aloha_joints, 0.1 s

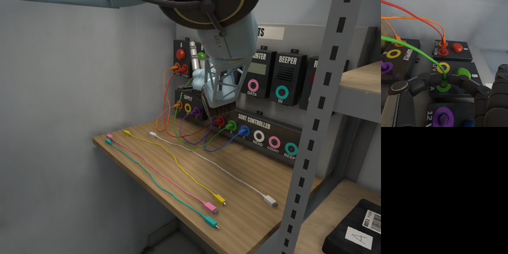R joints 39 88 52 88 -108 -43 16, 877 199 246, 47 88 6, -5 -5 100, 7, tips 0 -17 156, 30 121 160, 0 14 160, -30 124 158. Torso joints 741. Camera 255 -535 447, 57 71 -40, 79 -62 3
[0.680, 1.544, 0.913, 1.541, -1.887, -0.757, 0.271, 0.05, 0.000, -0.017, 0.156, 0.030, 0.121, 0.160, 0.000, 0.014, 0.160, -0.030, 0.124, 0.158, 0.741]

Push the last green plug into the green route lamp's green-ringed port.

[0.670, 1.550, 0.911, 1.516, -1.896, -0.769, 0.269, 0.00, 0.000, 0.001, 0.145, 0.030, 0.121, 0.160, 0.000, -0.018, 0.137, -0.030, 0.126, 0.156, 0.741]
